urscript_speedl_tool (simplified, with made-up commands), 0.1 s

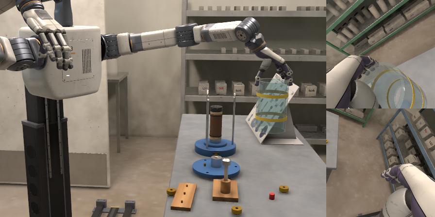R -282 127 1060, 0 100 0, 78 0 -63, 96, tips 15 -12 123, 21 106 124, 4 106 125, -13 107 122, -28 104 102. L 410 254 1506, 0 100 0, -100 0 -6, 96, tips 15 14 122, 21 -111 121, 4 -110 124, -13 -106 121, -28 -100 105. Base. Camera 577, 0 23 97, 100 0 0

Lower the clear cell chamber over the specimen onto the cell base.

right: speedl(in_tool([0.000, 0.000, 0.000, 0.00, 0.00, 0.00]), a=5)
right: rq_move(0)
right: set_thumb([0.000, 0.000, 0.000])
right: set_index([0.000, 0.000, 0.000])
right: set_middle([0.000, 0.000, 0.000])
right: set_ring([0.000, 0.000, 0.000])
right: set_little([0.000, 0.000, 0.000])
left: speedl(in_tool([-0.029, 0.152, -0.173, -0.04, 0.04, -0.25]), a=5)
left: rq_move(5)
left: set_thumb([0.000, 0.000, 0.000])
left: set_index([0.000, 0.000, 0.000])
left: set_middle([0.000, 0.000, 0.000])
left: set_ring([0.000, 0.000, 0.000])
left: set_little([0.000, 0.000, 0.000])
set_base([0.000, 0.000, 0.00])
